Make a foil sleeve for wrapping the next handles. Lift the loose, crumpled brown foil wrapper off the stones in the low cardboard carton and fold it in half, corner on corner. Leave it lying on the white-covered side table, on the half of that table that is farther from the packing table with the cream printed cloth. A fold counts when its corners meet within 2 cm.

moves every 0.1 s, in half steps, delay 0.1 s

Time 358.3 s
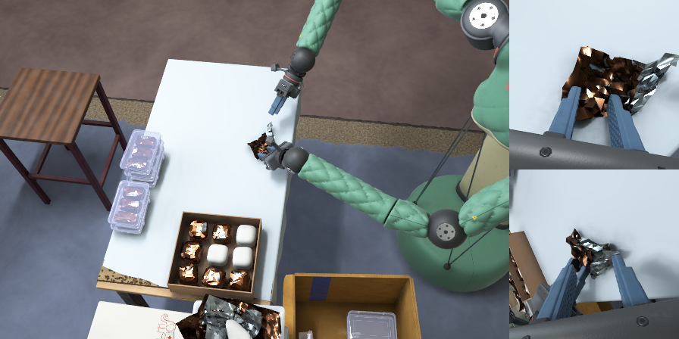C558 R503869545450570448536571561042e594762660 L493885514451564559577500564032e628845414

R511502515493514488500
R508500508496508494500
R506500502
hold
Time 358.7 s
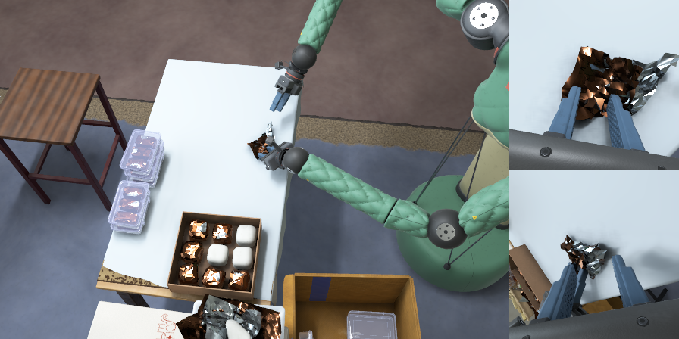C558 R505869549451571449548571552042e596760661 L493885514451564559577500564032e628845414

R504498498500500500500
hold
hold
R502500498500498500500
R500504494502494498504
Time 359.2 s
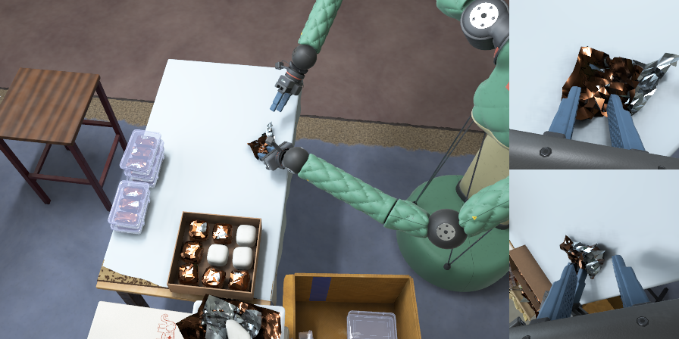C558 R505870549452571449548571552042e596760661 L493885514451564559577500564032e628845414

R499512490504488498500
R497518486504482496508
R495524486506476496500
R495528482506476496500
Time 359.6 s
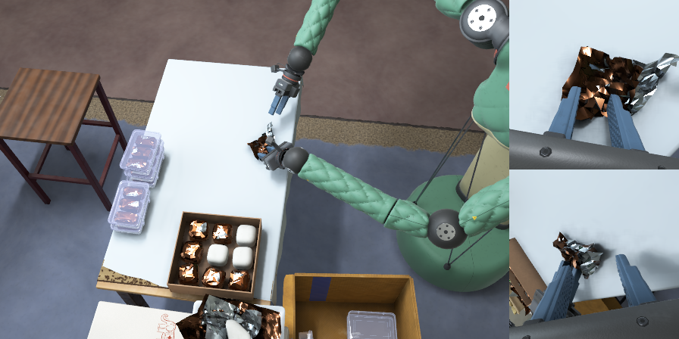C558 R504873547459573446545568558050e592760659 L493885514451564559577500564032e628845414

R495526480504478496500
R493522478504482496500
R493516478504486498500
R495510480502492500500
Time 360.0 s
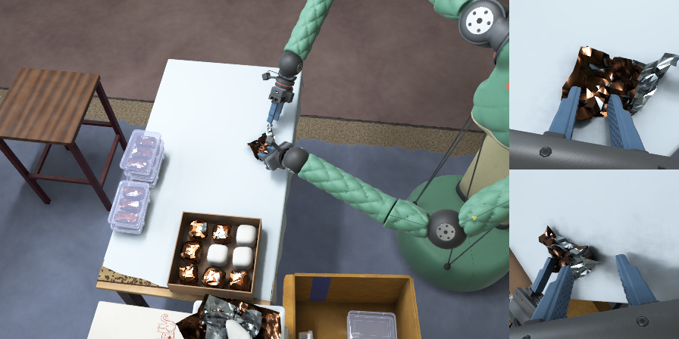C558 R502879543469576443537565566050e586764655 L493885514451564559577500564032e628845414

R497504484
R497502486500498500500
R497498490
hold
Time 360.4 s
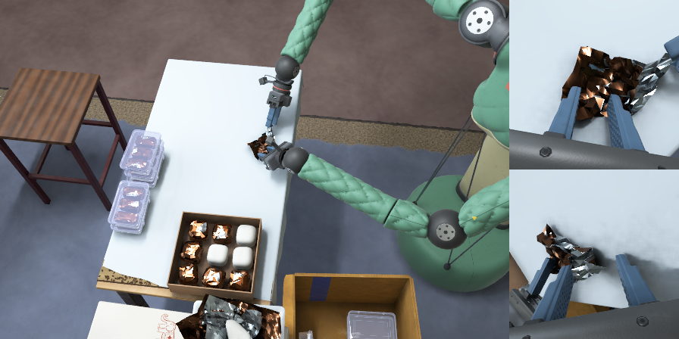C558 R500881540471576442535565568050e584768654 L493885514451564559577500564032e628845414

R502496496
hold
hold
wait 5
R502496496502500500497
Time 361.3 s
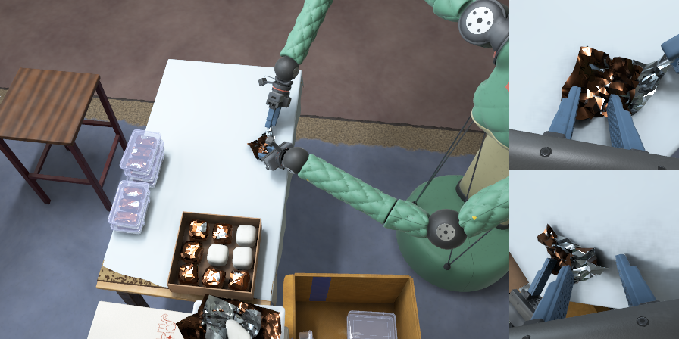C558 R500881540471576442535565568050e584768653 L493885514451564559577500564032e628845414

hold
R504496498500500500497
hold
R504496498500500500497
